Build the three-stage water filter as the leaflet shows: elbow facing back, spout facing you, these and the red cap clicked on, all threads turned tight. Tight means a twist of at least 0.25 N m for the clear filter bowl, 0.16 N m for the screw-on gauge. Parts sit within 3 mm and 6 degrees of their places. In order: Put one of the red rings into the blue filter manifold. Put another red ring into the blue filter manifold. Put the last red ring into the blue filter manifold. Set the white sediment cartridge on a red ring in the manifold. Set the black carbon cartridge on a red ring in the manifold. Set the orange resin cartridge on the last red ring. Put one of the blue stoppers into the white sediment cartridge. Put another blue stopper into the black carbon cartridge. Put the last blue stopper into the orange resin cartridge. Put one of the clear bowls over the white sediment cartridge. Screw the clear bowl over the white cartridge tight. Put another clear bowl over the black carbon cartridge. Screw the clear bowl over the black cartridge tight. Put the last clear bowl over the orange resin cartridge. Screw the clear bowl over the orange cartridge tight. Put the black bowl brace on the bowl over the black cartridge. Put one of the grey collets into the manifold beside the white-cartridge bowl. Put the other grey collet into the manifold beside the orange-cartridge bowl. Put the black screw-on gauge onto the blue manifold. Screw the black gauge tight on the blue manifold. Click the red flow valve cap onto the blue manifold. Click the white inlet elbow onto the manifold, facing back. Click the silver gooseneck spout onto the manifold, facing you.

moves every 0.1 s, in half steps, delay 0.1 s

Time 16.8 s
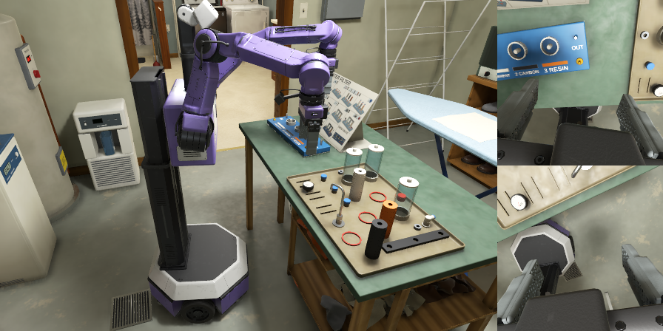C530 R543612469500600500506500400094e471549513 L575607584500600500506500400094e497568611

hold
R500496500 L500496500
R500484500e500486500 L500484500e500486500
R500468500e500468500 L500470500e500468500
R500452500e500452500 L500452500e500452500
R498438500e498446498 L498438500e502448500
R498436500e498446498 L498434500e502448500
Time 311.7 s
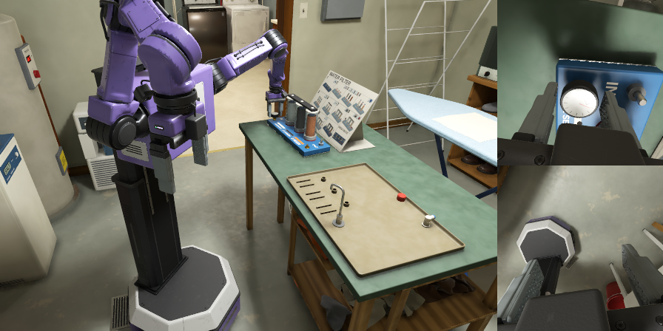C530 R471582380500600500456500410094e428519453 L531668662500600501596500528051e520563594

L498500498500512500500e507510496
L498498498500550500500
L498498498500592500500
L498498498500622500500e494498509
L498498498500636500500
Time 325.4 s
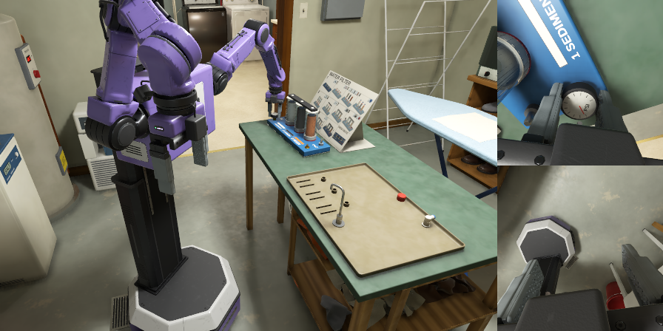C530 R471582379500600500456500410094e428519455 L531669661500600500404500528040e502555609

hold
hold
L496502501500500500500
hold
hold
hold
L496502501500500500500
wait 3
L498500502500496500511
L498500502502486500500
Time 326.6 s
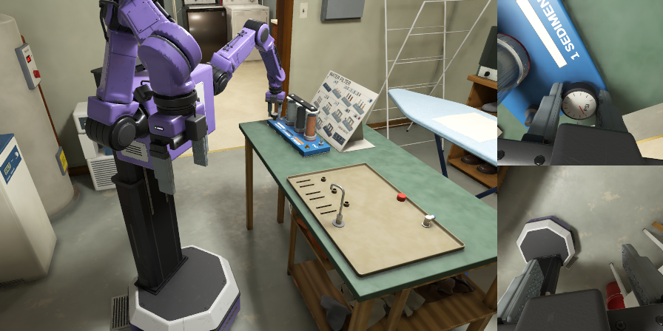C530 R471582379500600500456500410094e428519454 L531669661500600499404500530043e502555609

L498500502502448500500
L498500500502406500500
L498498498502376500500
L497496495500362500500
L498496492500360498500
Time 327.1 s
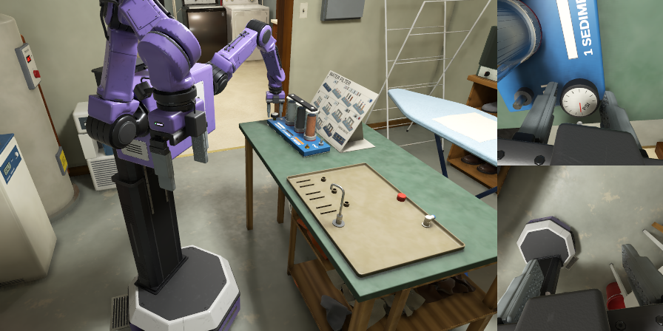C530 R471581381501600499456500410094e428518454 L531669663500600500401500487051e505555606

L500494490502360498500
L498494488502360500500e537530480
L498492488502360500500e538536484
L498494488500358500500
L498496492500358500500
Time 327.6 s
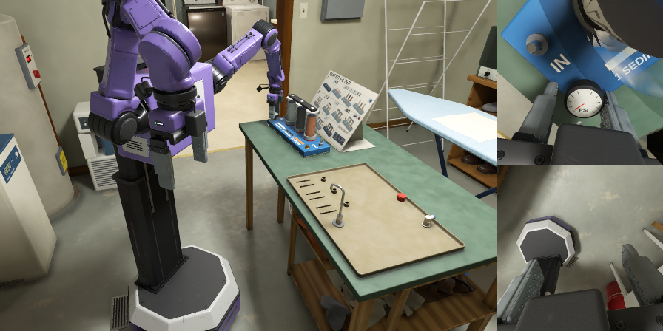C530 R471581381500600500456500410094e430519449 L531669663500600500459500409051e512555599

L497500496500358498500
L498502500500360498500
L496504501500360498500
L496504503498360498500e520542500
L495506503498358498500
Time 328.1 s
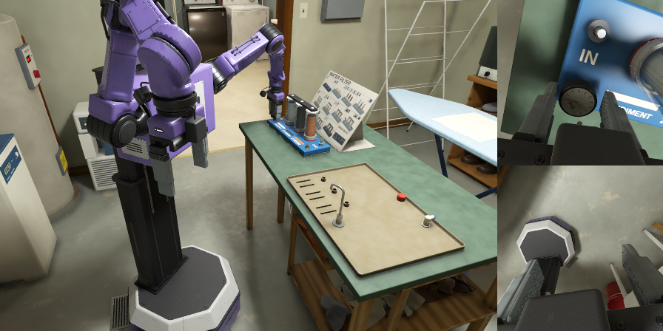C530 R471582378500600500456500410094e429519451 L532668661500600501565501424051e517560595

L497506505500358498500
L497504505500358498500
L495504503500366498500
L495502503500404498500
L496502503
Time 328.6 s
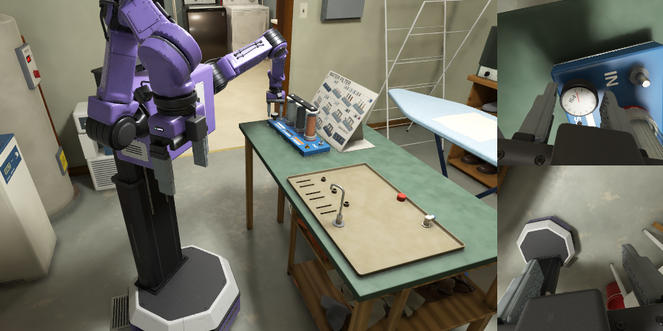C530 R471582379500600500456500410094e428519454 L531668661500600501599500513051e519564595

L496502503500482500500
hold
hold
hold
L497498496500502500486
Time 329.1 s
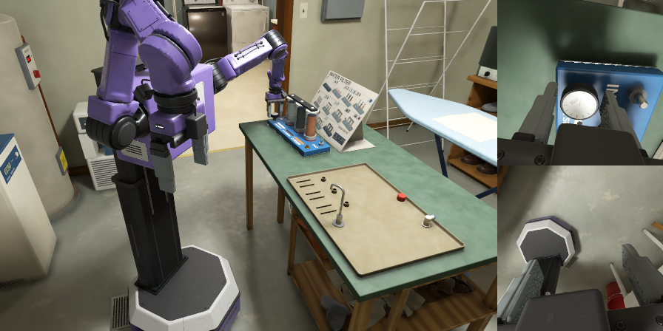C530 R471581380500600500456500410094e428518454 L531669662500600500596500527051e520564595

L499496496500512500500e509508492
L499496494500550500500
L499496494500594500500
L499496494500626500496
L497496495500640500500e489500517
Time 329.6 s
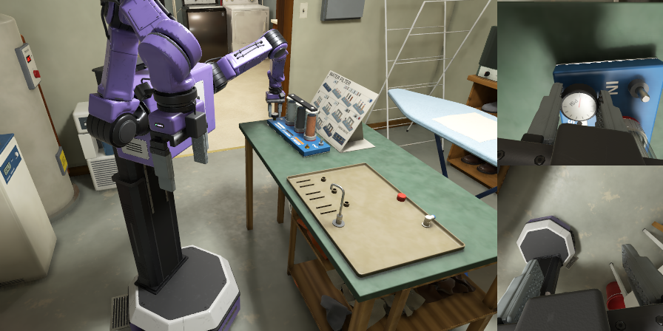C530 R471581380500600500456500410094e429518452 L531669662500600500600500495041e519562594

L497496495500644500500
L495496495500646500500
L495496495500646500500
L495496495500646500500
L493496495500646500500e482508530
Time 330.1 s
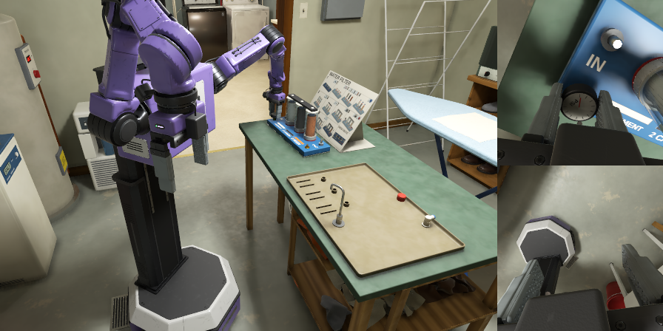C530 R471582380500600500456500410094e429519450 L532669662500600500546500411041e516558597

L493496497500646500500
L493496497500646500500
L494496499500644500500
L492496500500644500500
L492496502500640500500
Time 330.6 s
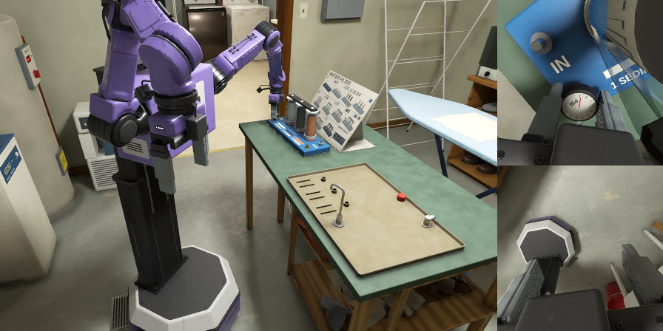C530 R471582379500600500456500410094e429519450 L532669661500600500455500411041e512556600

L493496504502620500500e483512528
L495496503502592500500e490514522
L495496505502566500500
L495496505502546500500
L495496505502528500500
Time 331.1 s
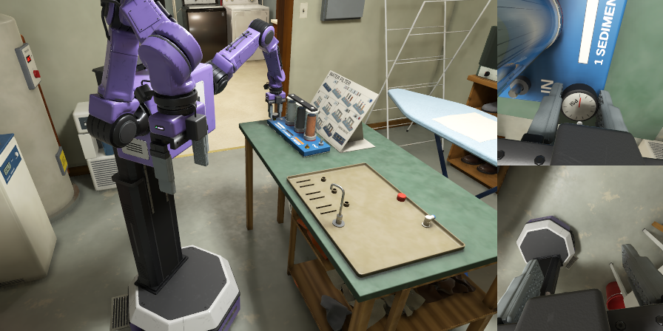C530 R471582379500600500456500410094e429519452 L532669661500600500404500473041e506554605

hold
hold
hold
hold
L497496505502514500500
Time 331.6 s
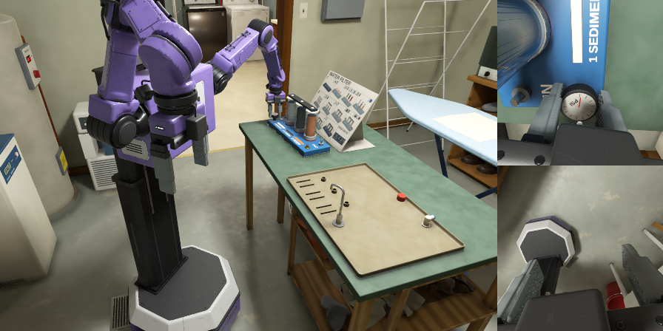C530 R471582379500600500456500410094e429518452 L532669661500600500402500482041e506554605

L497496505502526500500
L497496505502536500500
L497496505502536500500
L497496505502526500500
hold
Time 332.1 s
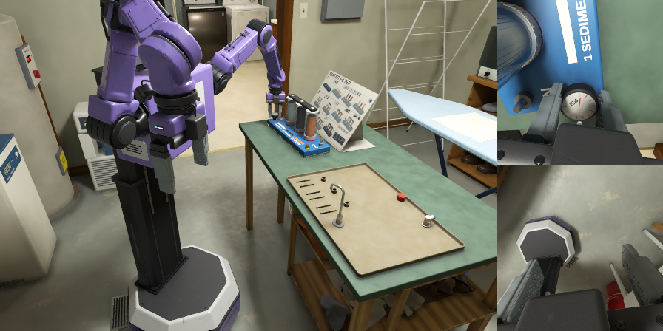C530 R471582380500600500456500410094e429518453 L531669661500600500400500498041e505554606

hold
hold
hold
L498496500502514500500
L498496500502526500500
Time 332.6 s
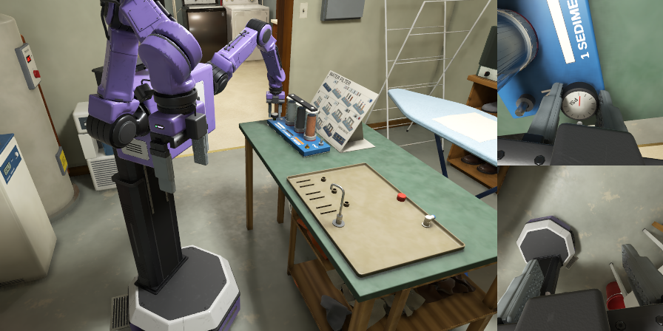C530 R471582380500600500456500410094e429518452 L531669661500600500400500504041e504554606

L498496500500536500500
L498496500500536498500
L498496498500528498500
hold
hold
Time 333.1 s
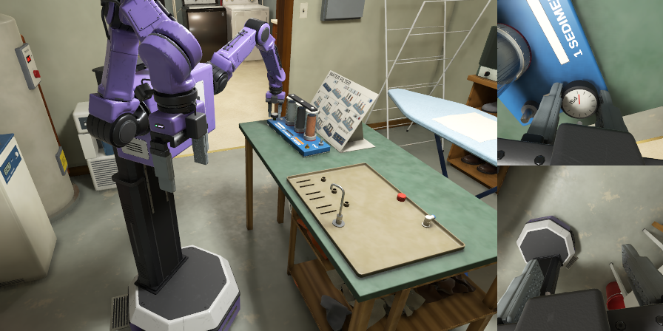C530 R471581380500600500456500410094e429519451 L531669662500600500403500525041e503553607

hold
hold
L497496496502502500510
hold
hold
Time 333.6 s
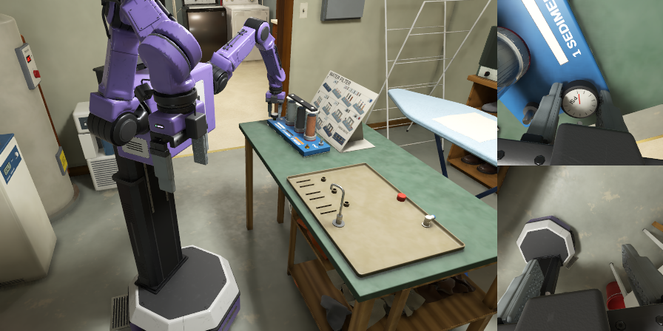C530 R471581380500600500456500410094e430519450 L532669662500600500404500527050e503552606

hold
L499480494500498500500
L498444492
L502406491500496500500
L502380489500494500500e493466475
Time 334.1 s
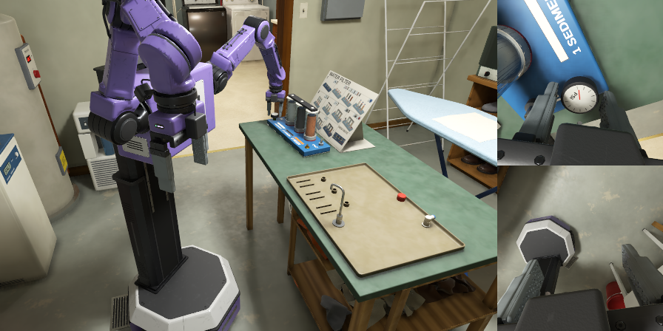C530 R471582380500600500456500410094e430519449 L532666662500600500403500526050e503549604

L506370489500492500500e492466471
L506366489498492500500e493468469
L508368488498490500500e503476465
L508368488498488500500e508482468
L520386477500478500500e514492470
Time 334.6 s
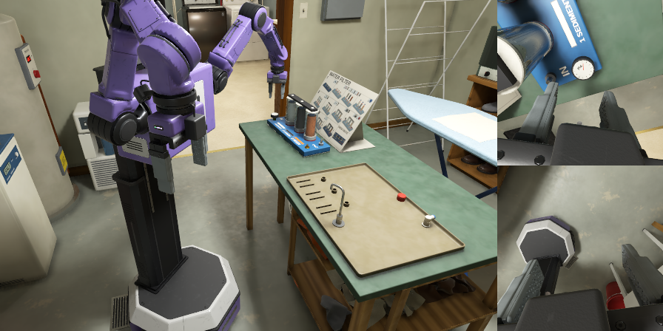C530 R471582380500600500456500410094e430519449 L533640660500600501402500521050e499536593

L537416464500460500500e523504473
L558452447498436500500e541518471
L575484431498418500500e557530468
L588506422498406498500e566540464
L593518417500400498500e564544464
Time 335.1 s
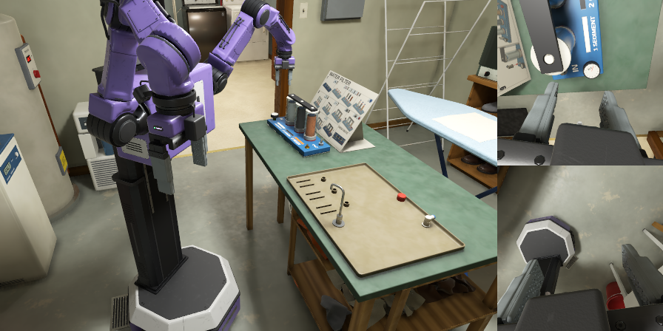C530 R471582379500600500456500410094e430519450 L542623652500600501401500488050e503533581

L591520420500400498500e557544470
L586520425498404498500e553544470
L572518436498416498500
L558518453498434498500
L537516472498454498500
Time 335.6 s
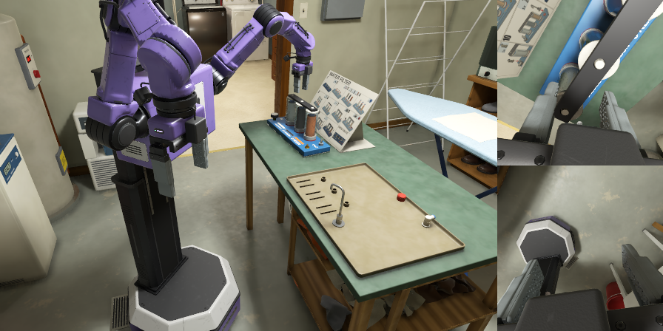C530 R471582378500600500456501410094e428519453 L561626635500600501431501428050e514539572

hold
hold
hold
hold
hold
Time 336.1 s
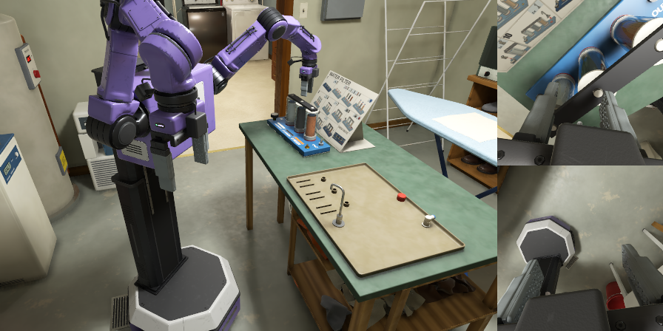C530 R471581380500600500456500410094e428519454 L566628632500600500447500415050e516541570

B501500499
B506500491
B517500476
R498502500 L502502498 B528499459
B538498446
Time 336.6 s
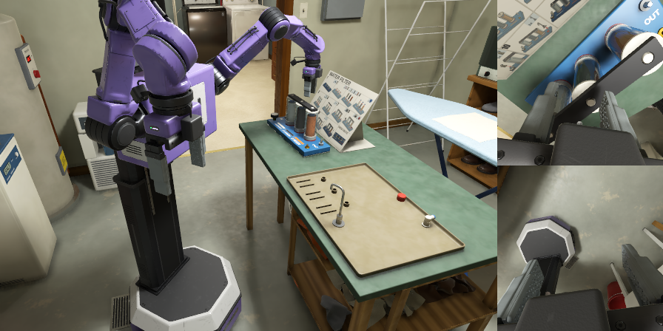C530 R468581377501600499452500412094e430519450 L575628624501600499443500418050e525541560

R502512481 L506498480 B545497437
B549497433
R493520465 L497486468 B549497432
B545497436
B538498445
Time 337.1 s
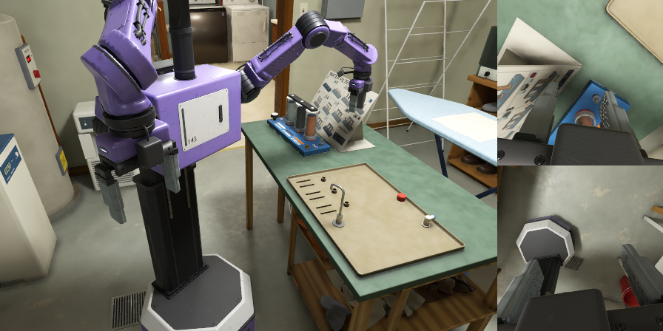C530 R455584351500600501432501426094e437519432 L618627565500600501425501434050e554541517

B529499460
R520480535 L511520534 B518499477
hold
R495502495 L492494502
hold
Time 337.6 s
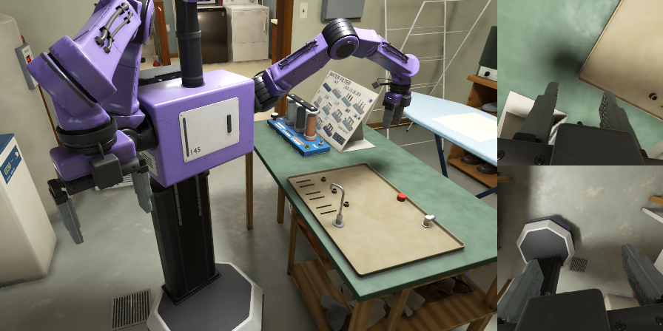C530 R450581346499600500425499434094e439519429 L634629542499600500419499442050e564543504

hold
hold
hold
R504500501
hold
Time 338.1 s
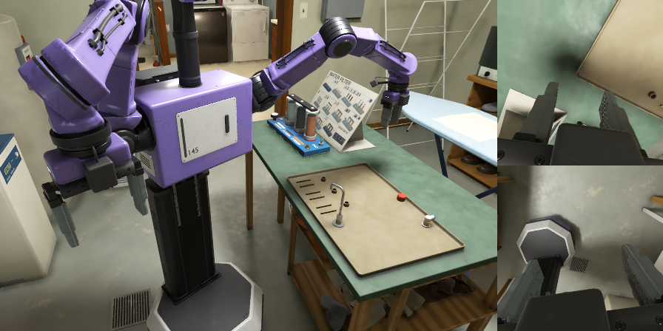C530 R449582346500600500425500434094e438519429 L633628542500600500419500442050e564543504

hold
hold
hold
L502502500
hold
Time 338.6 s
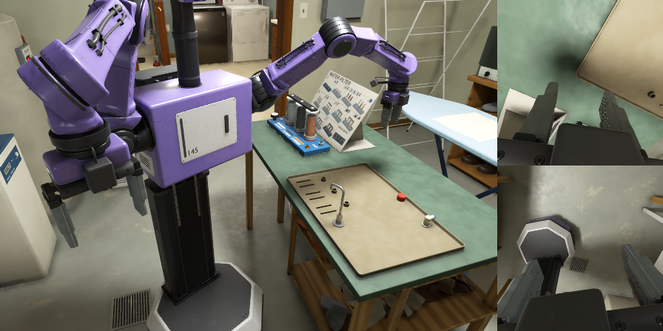C530 R448582346500600500425500434094e438519429 L632628542500600500419500442050e564543504

L498504492500494500491
L500526469500476500500
L505550444500458500500
L508570423500442500500
L508578410500432500500
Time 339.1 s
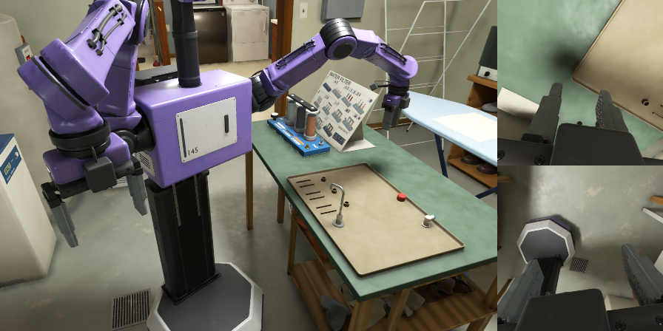C530 R448582346500600500425500434094e438519429 L632631538500600500425500433041e564544501

L507582407500428500500e511548436
L505582405500428500500
L505584405500428500500
L507584405500428500500
L507584405500428500500
